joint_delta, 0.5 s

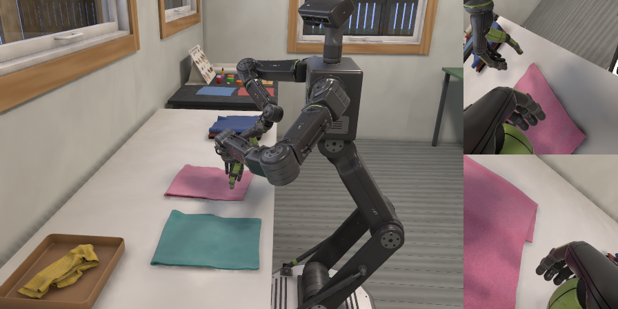R joints 89 22 -124 136 40 -97 139, 323 -105 874, -1 -5 -100, 96 -28 0, 51, tips 15 14 124, 21 79 125, 4 79 125, -13 80 121, -28 82 109. L joints 50 58 -70 118 90 -57 -53, 346 142 873, 10 -2 -100, 18 98 0, 50, tips 15 -14 124, 21 -79 125, 4 -80 125, -12 -79 122, -27 -82 109. Torso joints 450. Base. Camera 183 1492 1534, 12 -92 -38, -99 -13 0

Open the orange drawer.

R651624505532522666266499t500499499i500500500m500500500r500500500l500500500 L556539553515518480635499t500500500i500500500m500500500r500500500l500500500 B500500500
